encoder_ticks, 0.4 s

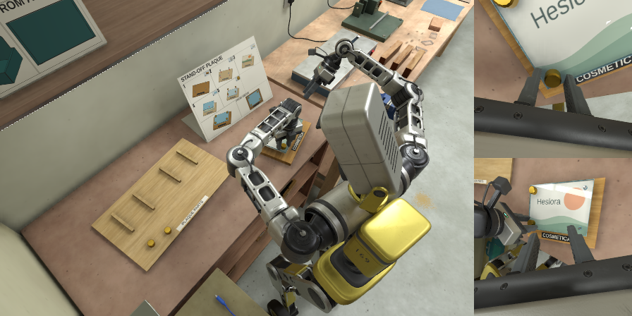R joints 90 56 -68 84 -65 88 -8, 501 -229 209, 10 58 -81, 68 -64 -37, 43. L joints 89 0 -89 77 89 -91 -114, 431 -76 59, 0 0 -100, -19 -98 0, 35. Torso joints 392. Base. Camera -90 514 1030, 48 -33 -81, -57 -82 0
3068,2680,1275,3006,1307,3047,1958,43,3064,2044,1039,2922,3060,1011,751,35,392,0,0,2048

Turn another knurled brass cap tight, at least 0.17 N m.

3068,2680,1275,3006,1307,3048,1958,43,3063,2044,1040,2922,3059,1010,1327,35,392,0,0,2048
